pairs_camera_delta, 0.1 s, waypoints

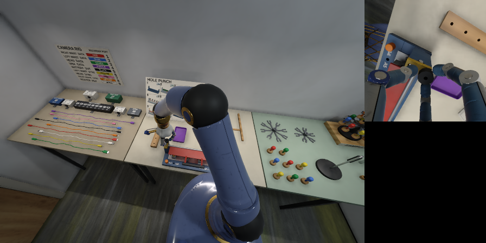R -95 111 760, -1 64 77, 22 -75 62, 28, tips 0 -22 146, 19 11 146, -19 12 147. Base. Camera 790, 0 -62 -79

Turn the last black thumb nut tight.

position x=+0 y=+1 z=+0 rotation rx=-0.4 ry=-32.8 rz=-41.6 grip=-1 thumb thumb_x=+0 thumb_y=+0 thumb_z=+0 index index_x=+0 index_y=+0 index_z=+0 middle middle_x=+3 middle_y=+0 middle_z=-1 | base forward=+0 left=+0 turn_left=+0.0
